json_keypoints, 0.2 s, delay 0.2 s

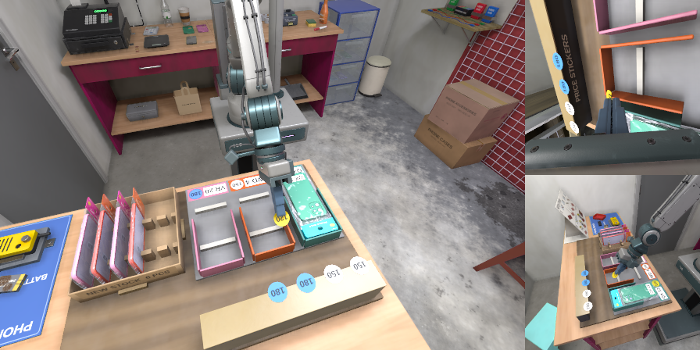R 579 -38 115, 57 2 -82, -82 -2 -57, 0. Base. Camera 899 -163 595, -67 18 -73, 26 96 -1
{"arm": {"points": [510.3, -40.0, 213.1, 587.2, -37.8, 120.5, 570.7, -38.2, 109.0]}, "base": [0.0, 0.0, 0.000]}

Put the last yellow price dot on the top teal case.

{"arm": {"points": [467.4, 33.9, 214.9, 526.9, 35.5, 110.2, 508.8, 35.0, 101.8]}}
